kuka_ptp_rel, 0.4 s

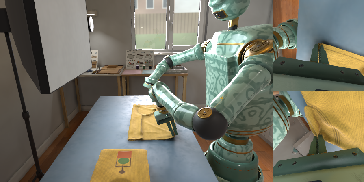R joints 76 43 -95 103 144 -116 24, 305 -201 32, -69 0 -72, 70 -27 -66, 4. L joints 63 34 -74 111 123 -125 28, 353 128 34, -34 0 -94, 94 1 -34, 4. Torso joints 280. Base. Camera 491 846 461, 4 -95 -30, -100 -3 -2

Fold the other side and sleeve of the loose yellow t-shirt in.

R: PTP_REL {A1 0.08, A2 -2.19, A3 1.07, A4 -6.06, A5 3.92, A6 -4.45, A7 -7.87}
R: GRIP(0.0)
L: PTP_REL {A1 1.60, A2 -1.11, A3 -0.92, A4 -4.19, A5 5.27, A6 -0.87, A7 -1.42}
L: GRIP(6.1)
